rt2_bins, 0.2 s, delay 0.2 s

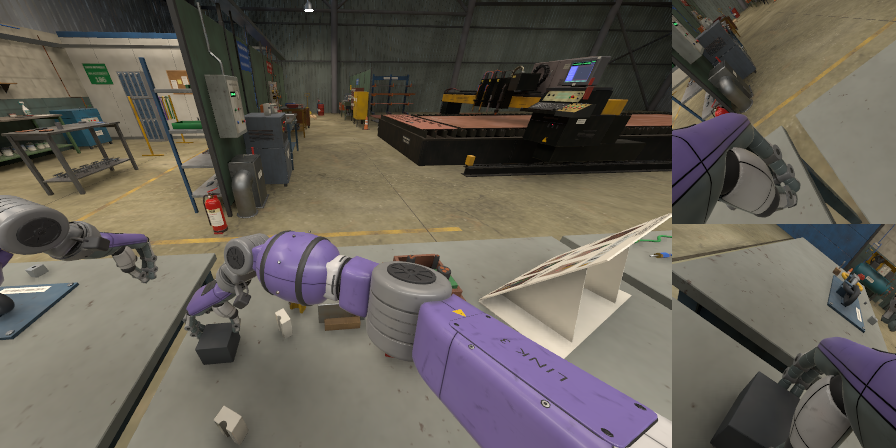R 493 229 62, 0 0 -100, -1 100 0, 60, tips 15 10 124, 24 85 125, 6 85 125, -10 40 64. L 560 380 169, 0 0 -100, -100 4 0, 0, tips 15 -44 124, 24 -53 126, 6 -51 125, -10 -41 60. Base. Head -5 31. Camera 163 -8 521, 86 -7 -51, -8 -100 0

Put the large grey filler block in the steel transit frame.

0 129 125 151 128 128 116 142 128 129 128 128 127 128 128 127 128 128 128 127 128 128 128 128 128 128 255 128 128 128 128 128 128 128 128 128 128 128 128 128 128 128 128 128
